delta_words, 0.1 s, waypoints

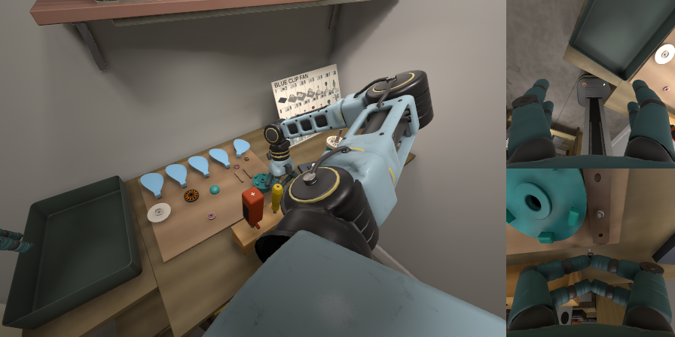R 110 556 440, 15 94 -30, 90 0 44, 0, tips 19 -8 109, 19 8 109, -19 7 108, -19 -6 108. L -426 322 90, 0 100 0, 47 0 88, 112, tips 19 66 131, 19 -66 131, -19 -66 131, -19 66 131. Base. Head -62 45. Camera 1401, 0 71 71, 100 0 0

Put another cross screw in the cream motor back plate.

R right 59 up 80 away 35 cw 19t500501500i500497498m500499499r500502499 L right 0 tipaway 0 B500501500 E501500
